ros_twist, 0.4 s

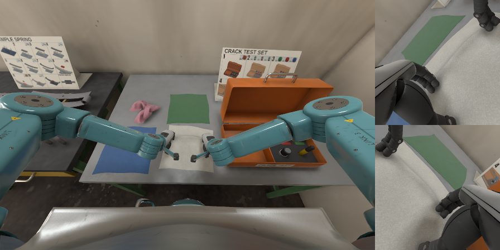R 388 -87 834, -1 0 -100, 100 2 -1, 62, tips 15 11 124, 20 91 124, 4 86 124. L 404 88 834, -1 0 -100, -98 18 1, 60, tips 15 -12 124, 20 -90 123, 5 -86 124. Base. Head 0 54. Camera 125 0 1398, 58 0 -81, 0 -100 0

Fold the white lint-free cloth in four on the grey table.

right_twist: {linear: {x: 0.000, y: 0.000, z: 0.000}, angular: {x: 0.00, y: 0.00, z: 0.00}}
right_gripper: {position: 0.044}
right_thumb: {thumb_x: 0.003, thumb_y: 0.041, thumb_z: -0.003}
right_index: {index_x: 0.003, index_y: -0.032, index_z: 0.006}
right_middle: {middle_x: 0.000, middle_y: -0.014, middle_z: 0.001}
left_twist: {linear: {x: 0.000, y: 0.000, z: 0.000}, angular: {x: 0.00, y: 0.00, z: 0.00}}
left_gripper: {position: 0.054}
left_thumb: {thumb_x: 0.002, thumb_y: -0.018, thumb_z: -0.003}
left_index: {index_x: 0.003, index_y: 0.024, index_z: 0.006}
left_middle: {middle_x: -0.003, middle_y: 0.004, middle_z: 0.002}
cmd_vel: {linear: {x: 0.000, y: 0.000}, angular: {z: 0.000}}
head: {pan: 0.00, tilt: 0.00}
